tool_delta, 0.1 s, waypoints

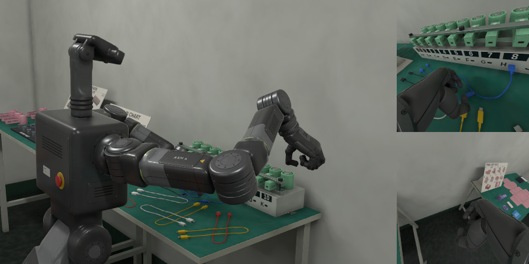R 301 452 1378, -4 96 29, 97 10 -20, 14, tips 17 27 106, 17 67 108, 6 44 75, -10 40 66, -22 39 60. L 28 740 1913, 33 94 -5, -16 0 -99, 11, tips 17 -29 106, 18 -65 108, 7 -44 75, -10 -40 66, -21 -39 59. Base. Camera 776, 0 25 97, 100 -1 0

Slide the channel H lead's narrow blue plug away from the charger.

R500500500500500500500t500500500i500500500m500499500r500500500l500500500 L497500516500500500499t500500500m500500500r500500499l500499499 B500500501
